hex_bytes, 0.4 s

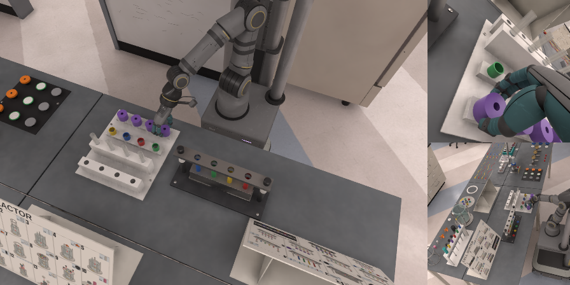R -165 950 603, 0 100 0, -67 1 -74, 33, tips 13 15 105, 21 60 105, 5 60 105. Base. Camera 990, 2 86 50, 100 -2 0

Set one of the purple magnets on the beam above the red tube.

A497755447D478C70CC9580A8187FD8008008008007E9809800800800
